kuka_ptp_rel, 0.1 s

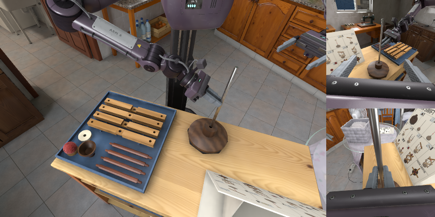R joints 80 54 -117 123 4 -16 -108, 456 14 244, 47 75 -46, 85 -53 0, 11. L joints 73 111 -94 119 -18 59 -125, 376 292 361, 30 -92 -26, -95 -31 0, 110. Torso joints 886. Base. Camera 830 -241 690, -63 9 -77, 13 99 1

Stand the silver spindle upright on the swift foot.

R: PTP_REL {A1 -0.32, A2 -0.09, A3 -0.10, A4 -0.25, A5 0.32, A6 0.10, A7 -0.31}
R: GRIP(0.3)
